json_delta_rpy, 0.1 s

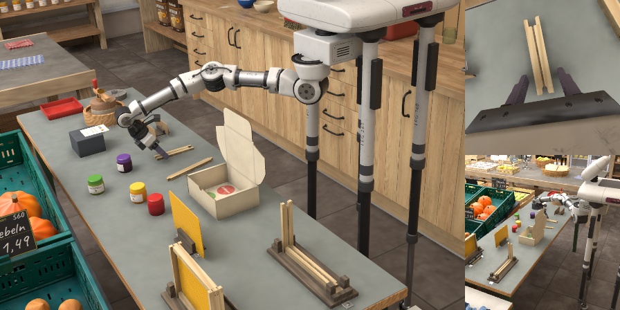R 680 -376 20, -56 1 -83, 2 100 0, 59. Base. Camera 1403 1522 988, -43 -79 -45, -86 51 -7

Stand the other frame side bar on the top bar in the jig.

{"arm": {"position": {"x": 0.6, "y": 0.7, "z": -0.5}, "rotation": {"roll": 0.1, "pitch": 0.3, "yaw": 0.0}, "grip": 0.17}}
